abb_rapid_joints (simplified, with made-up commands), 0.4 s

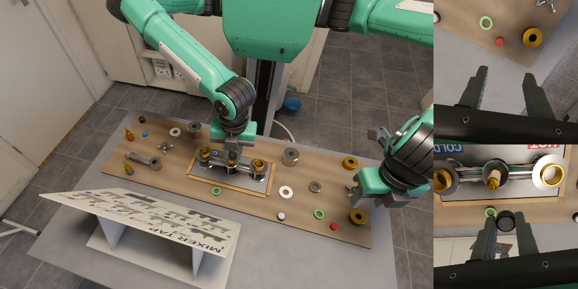R joints 112 10 -116 83 -65 72 -123, 621 12 165, 1 0 -100, -13 99 0, 23. L joints 109 45 -111 79 -75 85 -134, 683 348 189, 0 -1 -100, -27 96 0, 45. Torso joints 655. Base. Camera 993 107 730, -56 -21 -80, -30 95 -4
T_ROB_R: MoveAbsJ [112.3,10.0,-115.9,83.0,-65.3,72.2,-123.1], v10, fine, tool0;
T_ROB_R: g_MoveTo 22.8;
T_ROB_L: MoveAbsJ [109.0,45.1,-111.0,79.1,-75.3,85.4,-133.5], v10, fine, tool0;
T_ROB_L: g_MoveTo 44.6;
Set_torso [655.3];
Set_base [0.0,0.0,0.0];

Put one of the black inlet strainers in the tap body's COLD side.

T_ROB_R: MoveAbsJ [115.5,20.8,-119.2,95.1,-67.2,69.9,-121.5], v300, fine, tool0;
T_ROB_R: g_MoveTo 0.0;
T_ROB_L: MoveAbsJ [109.0,45.1,-111.0,79.0,-75.3,85.4,-133.6], v10, fine, tool0;
